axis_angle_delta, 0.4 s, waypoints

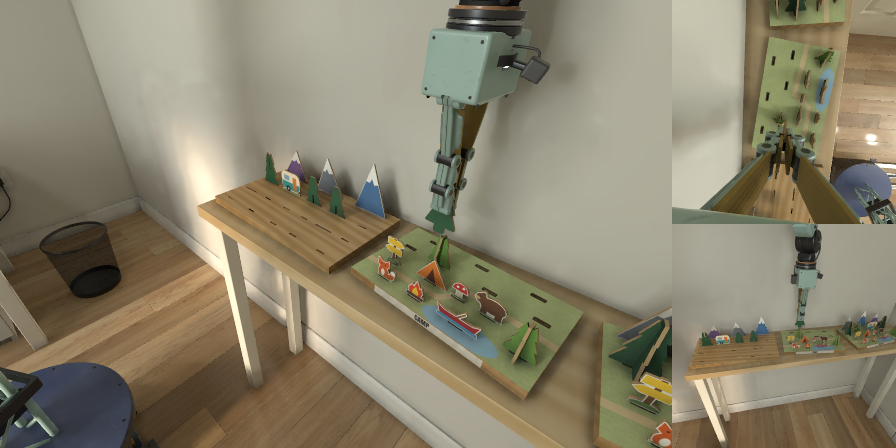R 915 286 919, -2 1 -100, -55 -83 0, 3. Camera 844 -232 1184, -18 82 -54, 98 21 0

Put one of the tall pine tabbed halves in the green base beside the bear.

position: 12.8 -8.5 -0.1; rotation: -0.12 -0.39 -0.91 2.8; gripper: 0.0
